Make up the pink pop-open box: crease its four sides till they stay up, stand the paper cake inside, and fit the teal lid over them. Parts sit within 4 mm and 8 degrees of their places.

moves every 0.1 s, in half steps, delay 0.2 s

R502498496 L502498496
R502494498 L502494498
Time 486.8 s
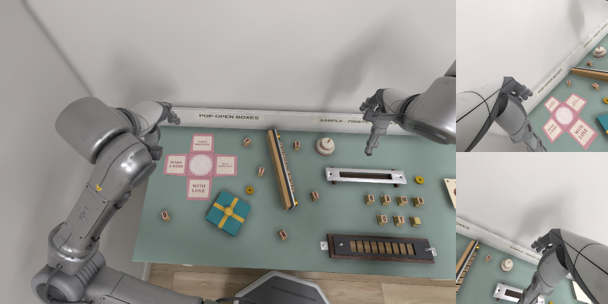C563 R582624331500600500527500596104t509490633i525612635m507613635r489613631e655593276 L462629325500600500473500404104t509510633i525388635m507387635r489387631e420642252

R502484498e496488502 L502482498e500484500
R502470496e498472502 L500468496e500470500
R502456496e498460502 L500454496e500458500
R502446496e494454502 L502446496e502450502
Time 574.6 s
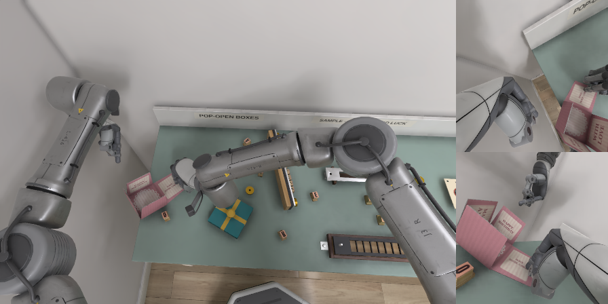C563 R460692324465594506440473575000t523548587i519552635m506547580r489544571e566604305 L417666330508574433509433426000t522453587i519448635m507453580r489456572e420610257

R561502517500514498500
R561502517500514498500
R561502515500514500500
R561502515500514500500e538494506
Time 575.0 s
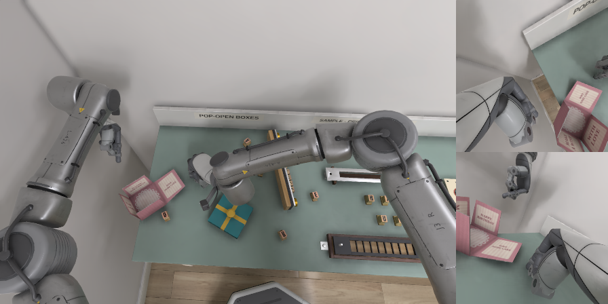C563 R472692329466593509447473580000t523548587i518552635m506547580r489544571e576604308 L417666331508574433509433426000t522453587i519448635m507453580r489456572e420610257

R561502513500512498500e534496506
R561502513500512498500e538500506
R561502513498514500500e538502506
R560502509498514500500i500499500
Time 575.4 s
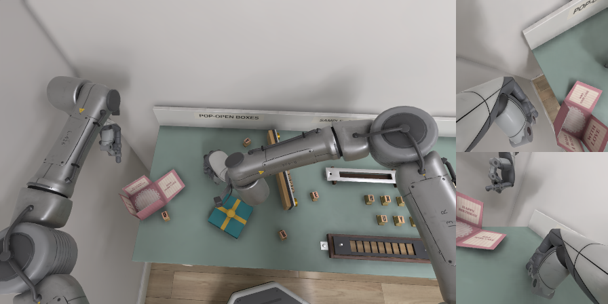C563 R484692332467593513455472585000t523548587i518552635m506547580r489544571e584603310 L417666331508574433509433426000t522453587i519448635m507453580r489456572e420610257

R550502505500512498500
R538500502500510498500 L504500496500498500500
R522490499 L512498499498494498500
R508480498498504500500 L522498501496488498500
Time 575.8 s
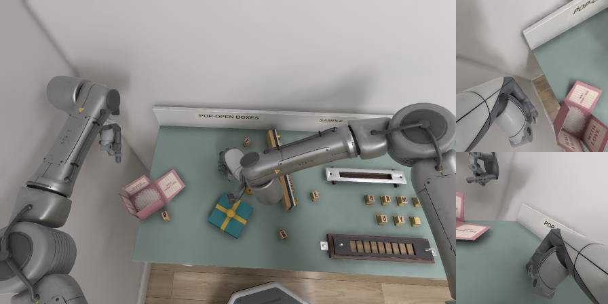C563 R495692334468593515463473589000t523548587i519552635m506547580r489544571e593603311 L417666331508574433509433426000t522453587i519448635m507453580r489456572e420609257

R500476500492508500500 L536498502492484496500
R500480500486516499500 L544498500492482496500
R502476500480522499500 L548498500492480496500
R502472502476526499500 L550498503492480496500
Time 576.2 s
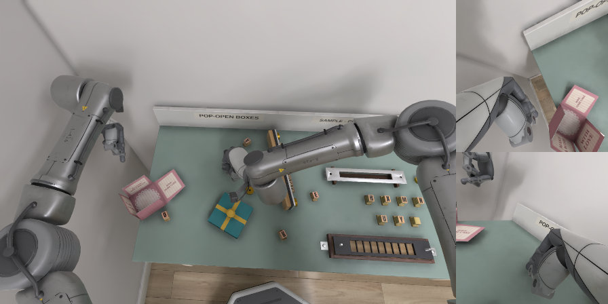C563 R497690335469594515467475591000t523548587i519551634m506547580r489544571e594600311 L421666331515572432513430429000t522453587i519448635m507453580r489456572e422610259

R504470504474528499500 L550498503490480493500
R508472506474528499500 L550500503490480493500
R514476507474528499500 L550500501490480493500
R520482509476528499500 L548498500492480496500
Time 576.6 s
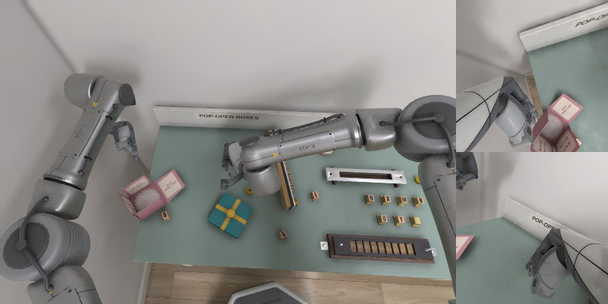C563 R497685335471596505484490598000t523548587i519551634m506547580r489544571e592596310 L431666332527567431520426436000t522453587i519448635m507453580r489456572e425611262

R523486511476528499500 L550498501492480496500
R525492511474526499500 L550500501490480495500
R527496513474526499500 L550500501490478493500
R527500513474528499500 L550500501492478494500
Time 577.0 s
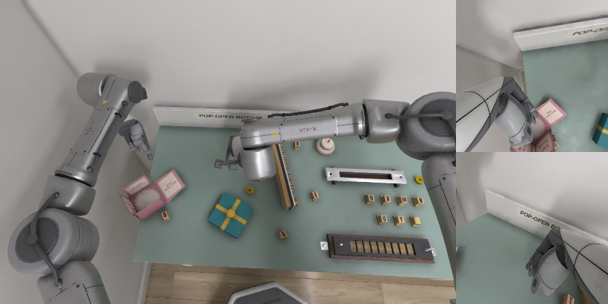C563 R500681336472596495502506600000t523548587i519551634m506547580r489544571e593594310 L440666333538562431525422443000t522453587i519448635m507453580r489456572e428612264

R527502513474528499500 L550500501492480494500
R525504511476528499500 L548500500492480496500
R523510511476528499500 L548500500490480495500e519500511
R518518509474528499500 L548498500490480493500e519500513
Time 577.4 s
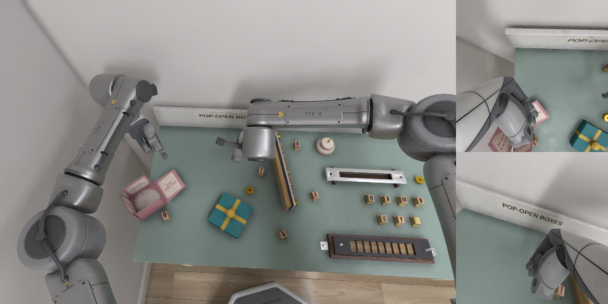C563 R506681339470594481524527593000t523548587i519551634m506547580r489544571e596597310 L452667334552555435530417454000t522453587i519448635m507453580r489456572e430614265

R508524504474528501500 L548498500492480494500
R502526500476528501500 L548498500492480494500
R498526498476526499500 L548500499492480496500
R498524498476526499500 L548498499490480495500
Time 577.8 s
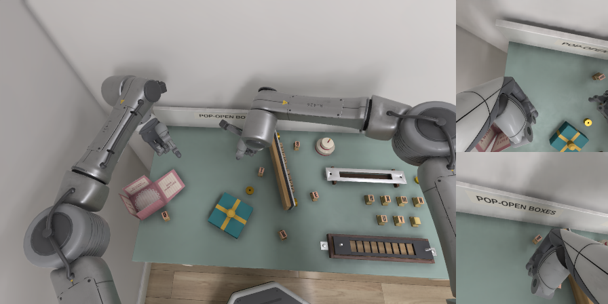C563 R509684341466590472541541582000t523548587i519551634m506547580r489544571e596603311 L461667335562549439533413463000t522453587i519448635m507453580r489456572e431614266

R496520500478524499500 L540500498492482494500
R498516500482520499500 L528500497494484496500
R500508498490512499500 L514500497496490498500
hold
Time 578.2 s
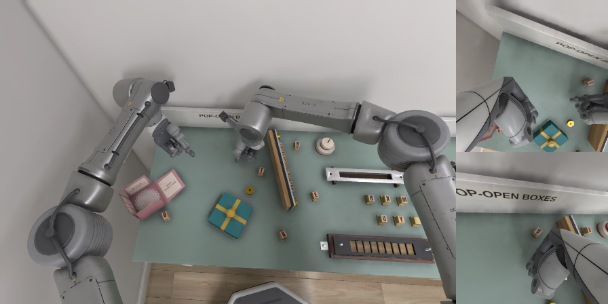C563 R508690341460584463556555562000t523548587i519551634m506547580r489544571e592610311 L472667336573542447534409475000t522453587i519448635m507453580r489456572e432616266

hold
hold
hold
hold
L502498498
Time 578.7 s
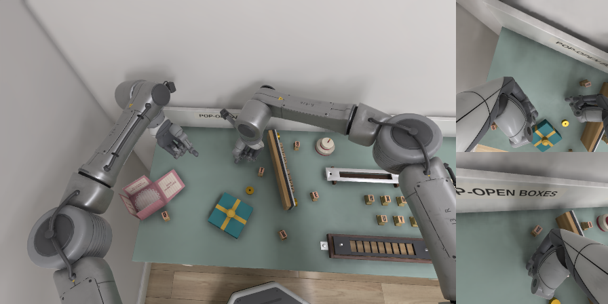C563 R508691341458582461560557556000t523548587i519551634m506547580r489544571e591612311 L474667336576541449534409478000t522453587i519448635m507453580r489456572e431616266

L500498498
L500498498
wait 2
R502488498506492500500 L488496497502502502500
R500474496514482503500 L472494499
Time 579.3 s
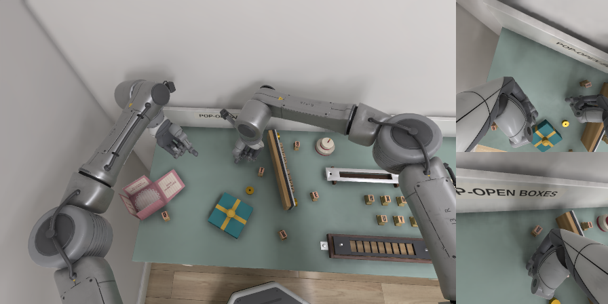C563 R508691341458582461560557556000t523548587i519551634m506547580r489544571e591612311 L474667336576541449534409478000t522453587i519448635m507453580r489456572e431616266

R494460494520474503500e502462500 L452490500504502504500
R484454491524470503500e500458498 L440490501506504506500
R473462487526470503500 L432488500506504506500
R463474482526470503500 L430490500504504506500
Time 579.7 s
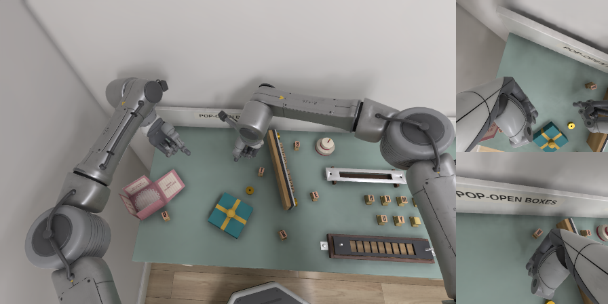C563 R507685340462585464550551570000t523548587i519551634m506547580r489544571e593607311 L467666336574543449536410475000t522453587i519448635m507453580r489456572e431615266

R455482480524470503500 L432488500504504506500
R453486478524468503500 L436490501504504506500
R451490475526468503500 L448490499504502504500
R453492476526470503500 L464492498502502504500
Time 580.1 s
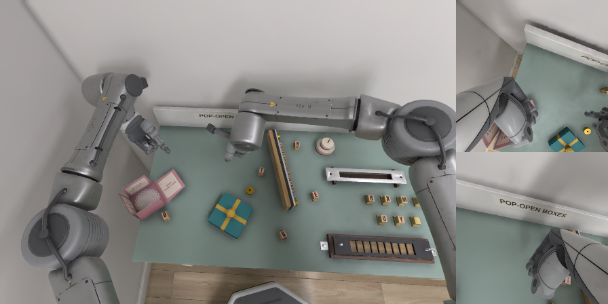C563 R499681337467590472532538587000t523548587i519551634m506547580r489544571e590600310 L451664337571548448538412472000t522453587i519448635m507453580r489456572e431613266

R453494476524470503500 L482494497
R453494476524470503500
R455496478526470503500 L504498494
R455496478526470503500
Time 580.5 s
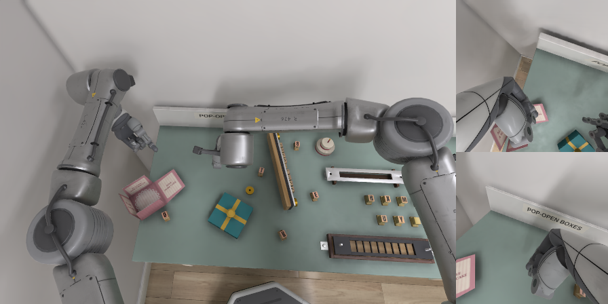C563 R488680333471594482510522597000t523548587i519551634m506547580r489544571e584597309 L444663338569549448539413470000t522453587i519448635m507453580r489456572e433612267

R455498476524470505500
R453498476524468505500
R455498478526468503500
R455498478526470503500
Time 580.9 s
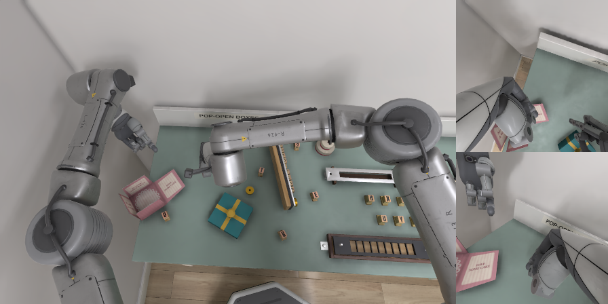C563 R478679329471595492487504599000t523548587i519551634m506547580r489544571e577595308 L444663338569550448540413470000t522453587i519448635m507453580r489456572e433612267

R455498478526470505500 L504498494502500500500
R453500476524470505500
R455500476524470503500
R455502478526470503500
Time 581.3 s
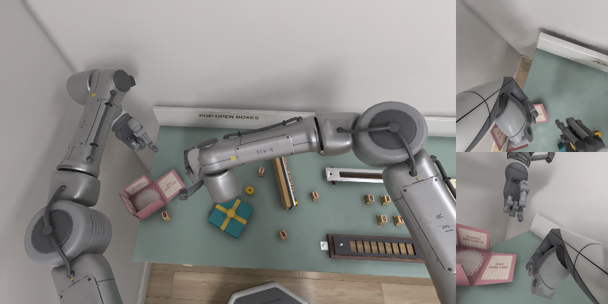C563 R468680325470595503465486593000t523548587i519551634m506547580r489544571e571595306 L444663338569550448540413470000t522453587i519448635m507453580r489456572e433612267

R457504478526470503500
R457506478526470505500
R461514480526468505500
R469524482524470503500
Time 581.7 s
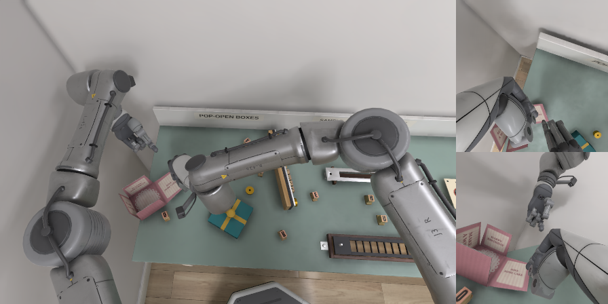C563 R459680321467594512449472581000t523548587i519551634m506547580r489544571e564597304 L444663338569550448540413470000t522453587i519448635m507453580r489456572e432612267

R483528489522472503500
R496526496518478503500
R504526498510488503500
R504528498504496502500 L504496496
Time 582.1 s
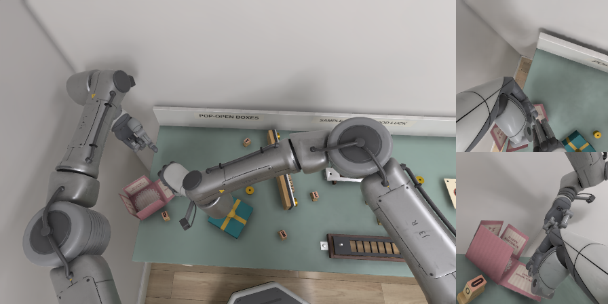C563 R452685319461590520432457560000t523548587i519551634m506547580r489544571e561602303 L444664338569550448540413470000t522453587i519448635m507453580r489456572e432612267

R502526498
R504522498e512542507
R504514500e518544507
R506508500e514534505
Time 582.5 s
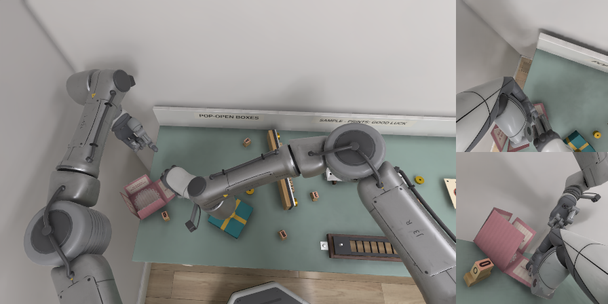C563 R452691319460589522431455556000t523548587i519551634m506547580r489544571e562608304 L444663338569550448540413470000t522453587i519448635m507453580r489456572e433612267

R508502502e510526503
R510502505e516520505
R514502509e516516505
R517502511e518518505
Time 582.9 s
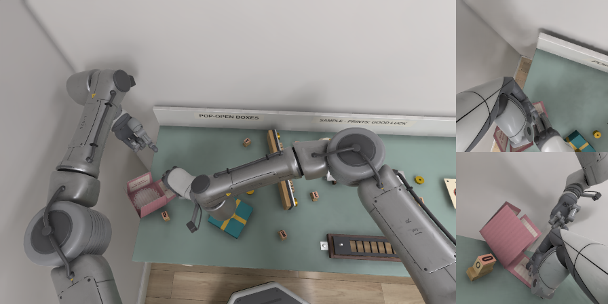C563 R452692319459589522431454556000t523548587i519552635m506547580r489544571e565615305 L444663338569550448540413470000t522453587i519448635m507453580r489456572e433612267

R519502511e518516505
R517502511e518512505
R512502507
Ri500498499
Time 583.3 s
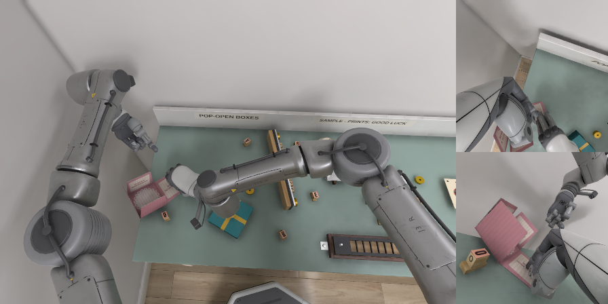C563 R455693321459589522431454556000t523548587i518553635m506547580r489544571e569617307 L444663338569550448540413470000t522453587i519448635m507453580r489456572e433612267

R504502500
Ri501497499
Ri500500501
hold
Ri500497499
L506498494
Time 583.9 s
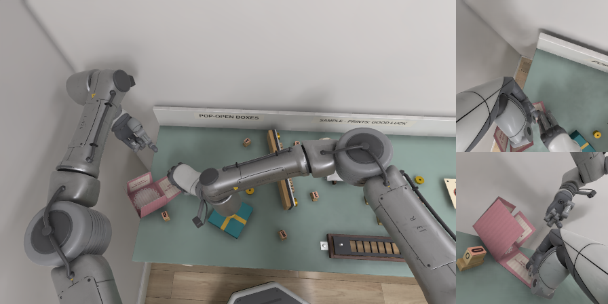C563 R456692322459589522431454556000t523548587i519553635m506547580r489544571e571618307 L444663338569550448540413470000t522453587i519448635m507453580r489456572e433612267

hold
hold
hold
R504492498
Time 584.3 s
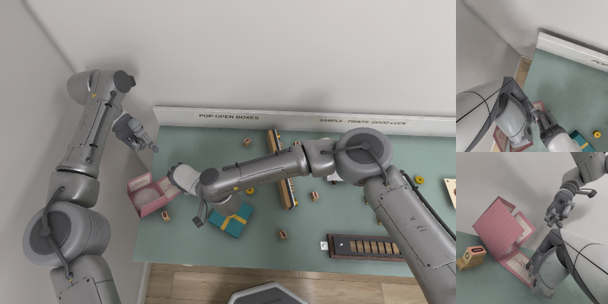C563 R456693322459589522431454556000t523548587i519552635m506547580r489544571e571618307 L445663338569550448540413470000t522453587i519448635m507453580r489456572e432612267

R504484498
R502478498498500500500
R502474498496498500500i500501500
R500474498494498500500i500502501
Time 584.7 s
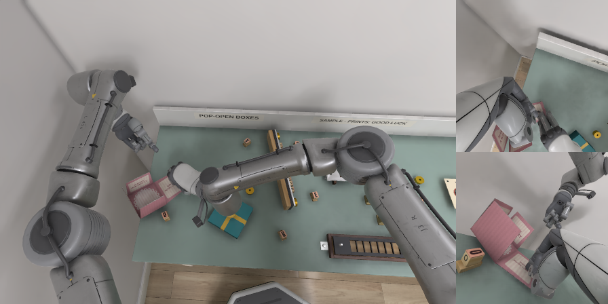C563 R456691322459589522431455556000t523548587i519550634m506547580r489544571e571617307 L445663338569550448540413470000t522453587i519448635m507453580r489456572e432612267

R496480496490496501500
R481488485486494501500i500502501
R467498474482494501500
R456508466484494499500
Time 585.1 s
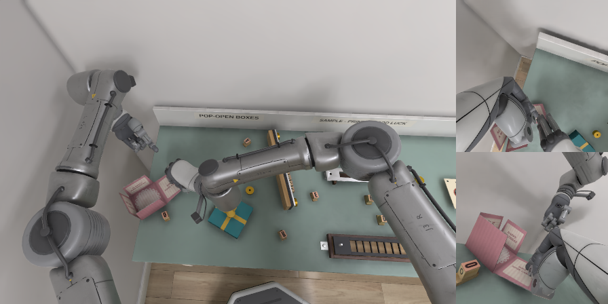C563 R455687321459590517430457557000t522548587i519550634m506547580r489544571e571612307 L445663338569550448540413470000t522453587i519448635m507453580r489456572e432612267

R456514466486496499500
R471518476492498502500
R489518487496498502500
R498516494
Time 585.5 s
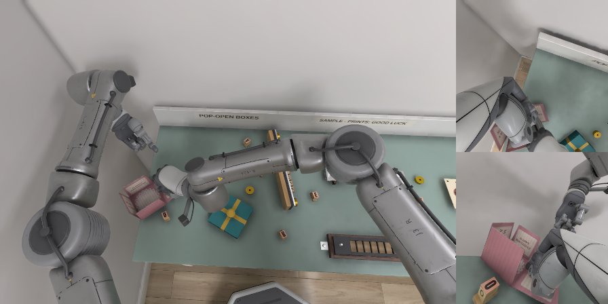C563 R446689314459591504428464559000t523548587i519551634m506547580r489544571e563611304 L444663338569550448540413470000t522453587i519448635m507453580r489456572e432612267

R502512498
R506506500
R510502505
R514502507i499500500 L502498496
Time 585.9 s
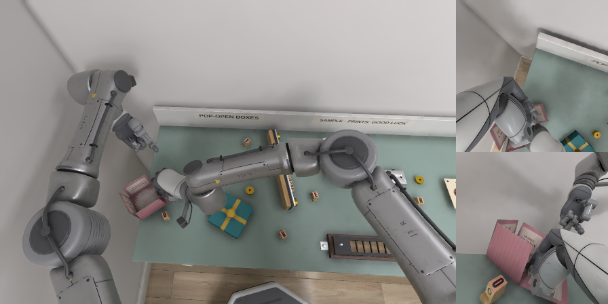C563 R445692314458591503427465559000t523548587i519551634m506547580r489544571e561614304 L445663338569550448540413470000t522453587i519448635m507453580r489456572e432612267

R517502511
R521502511
R520502509
R514502505
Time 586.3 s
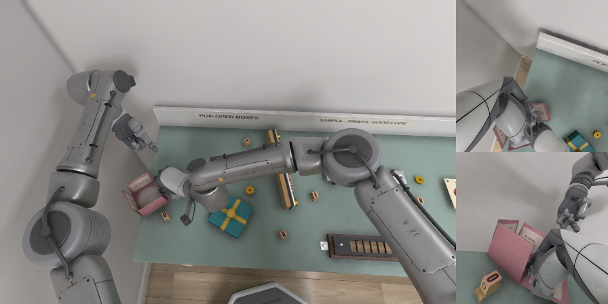C563 R447692315458591503427464559000t523548587i518553635m506547580r489544571e563614304 L444663338569550448540413470000t522453587i519448635m507453580r489456572e432612267

hold
hold
Ri500498499
R506502500
R516502505500504500500
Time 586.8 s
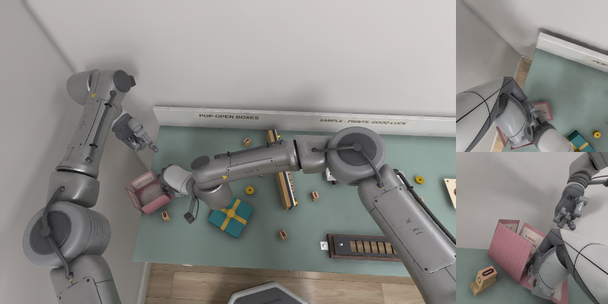C563 R449692317458591503427464559000t523548587i518553635m506547580r489544571e565614305 L444663338569550448540413470000t522453587i519448635m507453580r489456572e432612267

R527502511500506500500i500497499
R543502518500506500500i500498500
R555502525500508498500
R561502527500508498500
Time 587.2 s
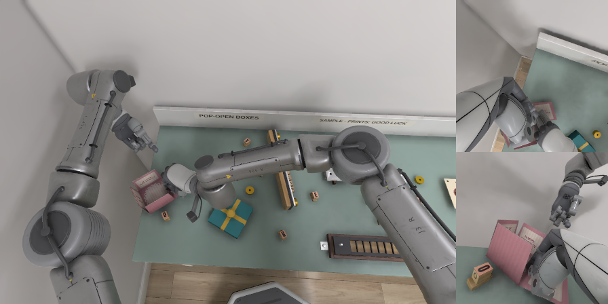C563 R451692318458591504429464560000t523548587i519552634m506547580r489544571e568614306 L444663338569550448540413470000t522453587i519448635m507453580r489456572e432612267

R561502525500508500500
R561502523500510500500
R563502521500510500500i499501500e546500508
R563502517500508500500e550494509
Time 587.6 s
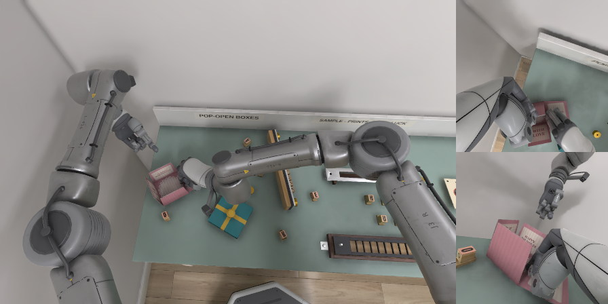C563 R464692324458591507432464564000t523548587i519550634m506547580r489544571e578615309 L444663338569550448540413470000t522453587i519448635m507453580r489456572e432612267

R563502513500508500500i499502501e550498507
R565502511500508498500e552504505
R564502509500508498500
R554502507500508500500i500501500
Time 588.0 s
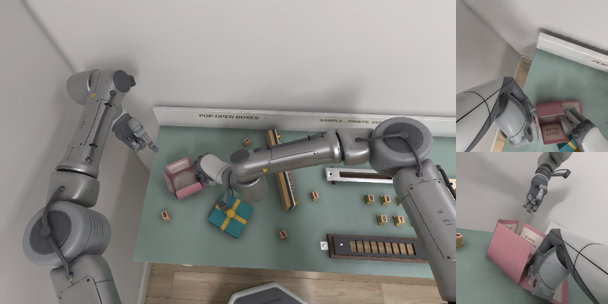C563 R476692328459590510437464568000t522548587i519551634m506547580r489544571e589615311 L444663338569550448540413470000t522453587i519448635m507453580r489456572e432612267

R540502504498506500500
R524502501i500499500
R510502499500502498500i499502501
hold
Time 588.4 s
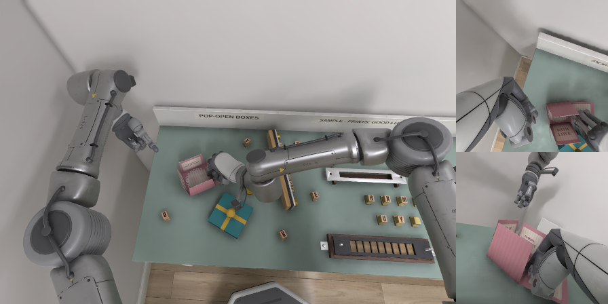C563 R486692329459591511440464571000t523548587i518554635m506547580r489544571e599616311 L445663338569550448540413470000t522453587i519448635m507453580r489456572e432612267

Ri500498499
Ri500496499
R502498498
R502490498
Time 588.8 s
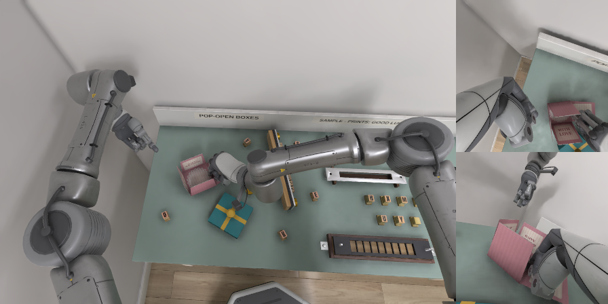C563 R486692329460591512440464572000t523548587i518552635m506547580r489544571e599615311 L445663338569550448540413470000t522453587i519448635m507453580r489456572e432612267

R508480500
R522470507
R532468510498502500500i500501500
R526476509492510500500
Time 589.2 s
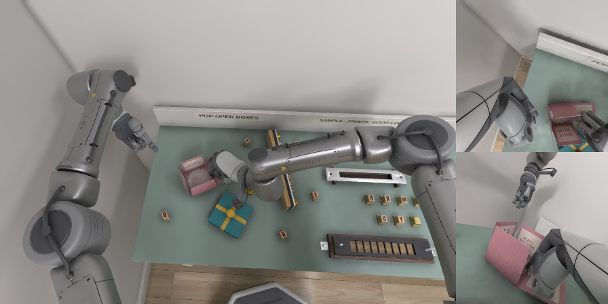C563 R486691330460591511440465572000t523548587i519551634m506547580r489544571e600614311 L444663338569550448540413470000t522453587i519448635m507453580r489456572e432612267

R518486507486518497500
R514486507480524495500i500499500
R516484509478528495500i500498500 L504500496
R520484509478530495500i500499500 L516500495
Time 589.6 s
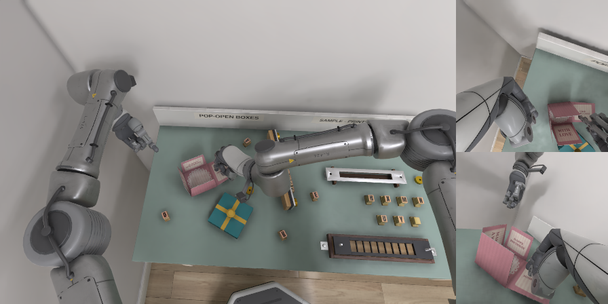C563 R492686332462592509446470579000t523548587i519551634m506547580r489544571e603609311 L445663338569550448540413470000t522453587i519448635m507453580r489456572e432612267

R520484509478530495500i500501500 L530500494498498498500
R522484509476530495500e486478499 L542500494
R519486511476528495500e492476498 L550500497496496496500
R521488511478528495500 L556502497496496496500e514504509
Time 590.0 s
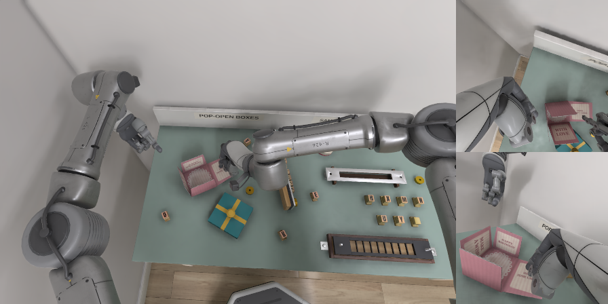C563 R495683334466594501464486592000t523548587i519550634m506547580r489544571e602604311 L448664338570549448539413471000t522453587i519448635m507453580r489456572e432613266

R521490511478530495500i500502501 L556504497498496496500
R523488513476530495500 L556500499498496496500
R523494511476530495500 L554504497498496496500
R523496513478530495500 L556506497498496496500
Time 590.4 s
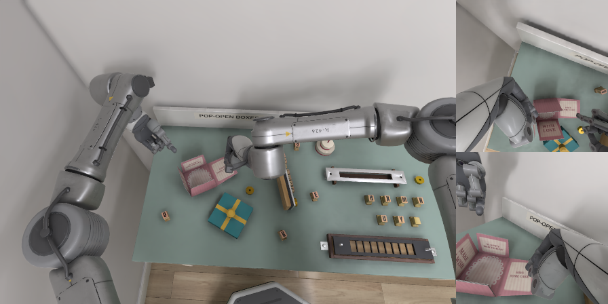C563 R500681336468595492485503599000t522547587i519550634m506547580r489544571e601599311 L459665338572546449538411473000t522453587i519448635m507453580r489456572e431613266

R523498513478528495500 L552510495498496496500
R523500513476528495500 L549518491496496496500
R523502511476530495500 L539524488
R519508511478530495500 L525526487498498498500
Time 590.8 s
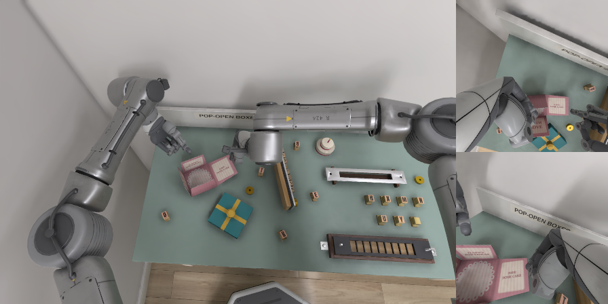C563 R504680339469594484504518598000t523548587i519551634m506547580r489544571e600599311 L469666338575544450536410475000t522453587i519448635m507453580r489456572e432615266

R516514509478528495500 L511522489498498498500
R510520507478528495500 L502520492
R504524502478530495500 L500514496
R500524500476530495500 L500508498
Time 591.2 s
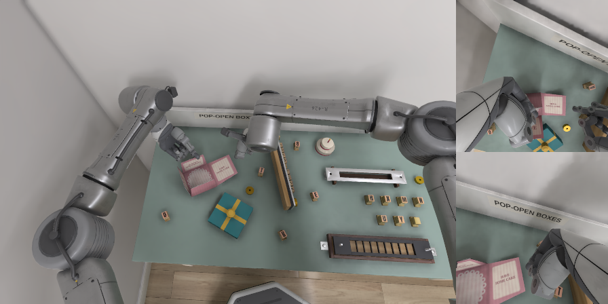C563 R508683341468591474528535589000t523548587i519551634m506547580r489544571e599602311 L475672336576541450535409478000t522453587i519448635m507453580r489456572e431619265

R496524498476528495500 L502504498
R496524500478528495500 L500502500
R496524498480528495500 L500500502i499496501
R498518498482526495500 L500500502
